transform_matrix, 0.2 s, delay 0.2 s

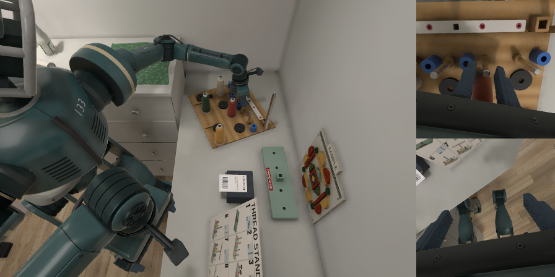R 399 -99 374, 0 0 -100, 0 -100 0, 110. L 371 586 88, 15 9 -99, 51 -86 0, 29. Base. Camera 553 -143 858, -26 51 -82, 91 41 -4
right matrix: 1.000 0.000 0.000 0.399 0.000 -1.000 0.000 -0.099 0.000 0.000 -1.000 0.374; gripper: 0.110
left matrix: 0.848 0.509 0.147 0.371 0.501 -0.861 0.087 0.586 0.171 0.000 -0.985 0.088; gripper: 0.029
base: 0.000 0.000 0.000

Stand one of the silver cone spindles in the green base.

right matrix: 1.000 0.000 0.000 0.399 0.000 -1.000 0.001 -0.099 0.000 -0.001 -1.000 0.374
left matrix: 0.848 0.508 0.149 0.372 0.500 -0.861 0.088 0.586 0.173 -0.001 -0.985 0.076
